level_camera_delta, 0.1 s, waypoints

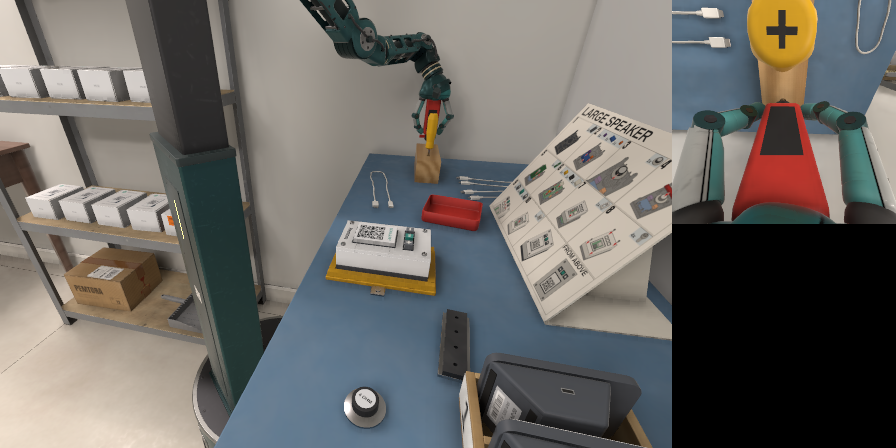R 302 256 1110, 0 100 0, -75 0 66, 41, tips 0 -33 152, 25 15 152, -21 12 152. Base. Camera 1239, 0 48 88, 100 0 0

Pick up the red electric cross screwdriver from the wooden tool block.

R500500500500500500482t500533484i461477472m538478470 B500500500
